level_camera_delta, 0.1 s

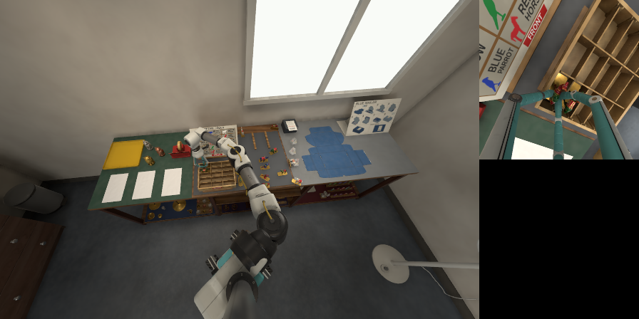R -276 1080 605, 9 99 -11, 13 -12 -99, 7, tips 0 -18 202, 5 2 199, -6 2 199. Base. Head -44 58. Camera 1144, 0 85 52, 100 0 0

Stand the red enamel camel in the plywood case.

R500500500500500500493t500507498i500501500m501501500 B500500500 E501500
